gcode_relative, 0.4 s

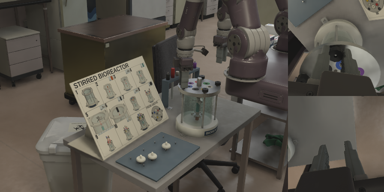R 414 -316 233, 0 0 -100, -1 -100 0, 30. L 383 54 224, 0 0 -100, 74 -67 0, 24. Base. Camera -407 1241 782, 59 -70 -40, -76 -65 0

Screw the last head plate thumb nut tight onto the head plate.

T2 G91 G1 X0.3 Y-0.2 Z-0.1 A0.3 B-0.1 C-47.8 S0.0
